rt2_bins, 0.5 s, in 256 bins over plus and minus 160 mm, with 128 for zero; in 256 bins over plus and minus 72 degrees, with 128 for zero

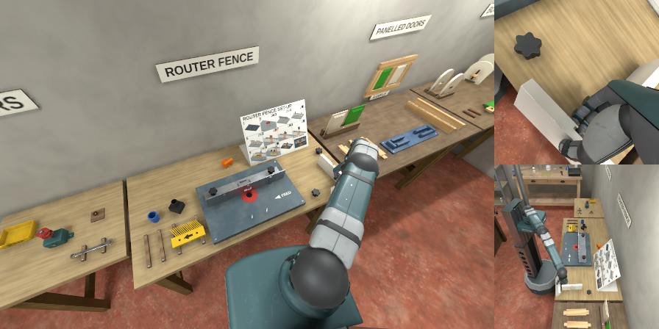R 484 -443 59, -58 -22 -78, 68 39 -62, 14, tips 16 30 123, 21 61 124, 4 59 124. Base. Camera 15 159 925, 62 -11 -78, -17 -99 0

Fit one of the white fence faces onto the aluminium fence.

0 128 153 183 126 126 125 255 128 129 128 127 127 128 129 127 128 128 128 128
